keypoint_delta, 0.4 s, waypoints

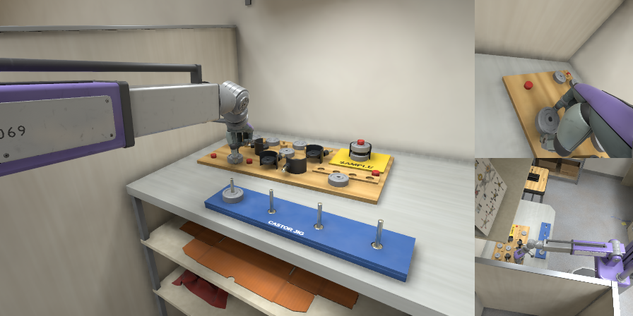R -25 331 812, 0 100 0, 10 0 99, 22, tips 14 16 122, 15 73 123, 7 33 80, -8 29 72, -16 30 63. Base. Camera 365, -3 39 92, 100 7 0

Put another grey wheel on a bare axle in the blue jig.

R520430450501500515499500485t502524494i503477495m500499494r500498494l501500496
